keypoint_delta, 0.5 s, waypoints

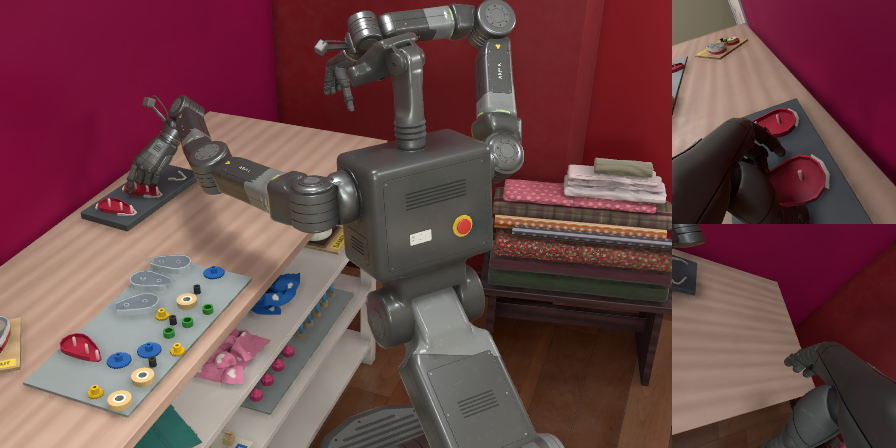R -4 843 2032, 0 100 0, -44 0 90, 96, tips 15 -12 123, 21 106 124, 4 106 125, -13 107 122, -28 104 102. L -524 1076 2049, -37 91 19, 45 0 89, 42, tips 15 -8 124, 15 -85 126, 6 -44 67, -10 -41 59, -22 -40 54. Base. Camera 1941, -1 51 86, 100 1 0

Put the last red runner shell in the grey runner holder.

R500500500500500499500500499 L491464464531505508504505514t500501500i500499500m500501506r500502505l500500504 B500500500
